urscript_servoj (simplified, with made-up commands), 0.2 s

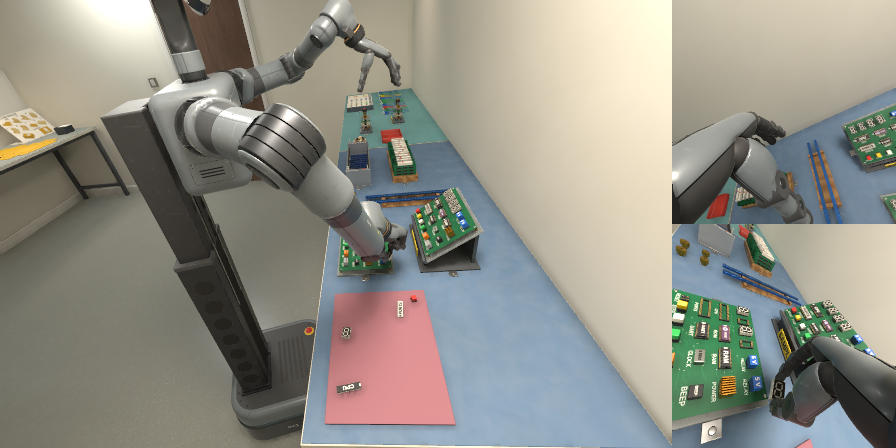R joints 72 82 -124 111 -41 -10 126, 451 -227 928, 1 3 -100, 83 56 3, 12, tips 16 25 124, 25 64 125, 6 45 64, -13 42 57. L joints 74 60 -45 123 65 -98 71, 552 95 1322, 0 0 -100, -100 0 0, 96, tips 17 13 122, 29 -106 123, 6 -107 125, -18 -107 121. Torso joints 803. Base. Camera 221 -877 1509, 11 82 -56, 97 -22 -12
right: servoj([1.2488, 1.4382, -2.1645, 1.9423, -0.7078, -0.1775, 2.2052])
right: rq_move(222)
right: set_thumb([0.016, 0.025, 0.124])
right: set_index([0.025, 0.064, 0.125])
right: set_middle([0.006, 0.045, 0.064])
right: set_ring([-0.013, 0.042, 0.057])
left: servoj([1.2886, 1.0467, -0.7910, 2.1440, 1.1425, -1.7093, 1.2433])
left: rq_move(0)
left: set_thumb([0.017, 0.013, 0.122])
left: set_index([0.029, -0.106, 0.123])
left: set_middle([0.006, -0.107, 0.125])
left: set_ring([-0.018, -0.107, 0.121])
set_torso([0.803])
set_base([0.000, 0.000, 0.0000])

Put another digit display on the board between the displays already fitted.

right: servoj([1.3461, 1.2980, -2.2849, 2.0717, -0.2941, -0.5361, 2.0791])
right: rq_move(255)
right: set_thumb([0.018, 0.036, 0.121])
right: set_index([0.024, 0.053, 0.122])
right: set_ring([-0.013, 0.041, 0.057])
left: servoj([1.2878, 1.0479, -0.7896, 2.1437, 1.1439, -1.7083, 1.2424])
set_base([0.000, 0.000, -0.0002])
